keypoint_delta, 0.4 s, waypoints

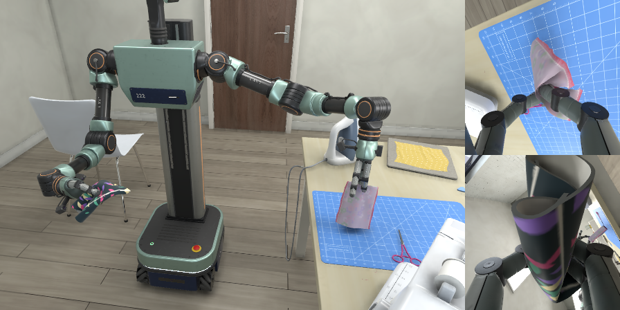R -379 527 734, 85 -18 -50, 40 83 38, 0, tips 0 -5 142, 12 8 143, -12 7 143. L 389 547 799, -4 98 -21, 47 21 86, 39, tips 0 6 144, 12 -94 135, -12 -7 145. Camera 1448, 0 48 88, 100 0 0

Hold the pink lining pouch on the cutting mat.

R500461500t500510495i500487493m500487494 L501462501492496485506502512t500496498i500500500m500507497
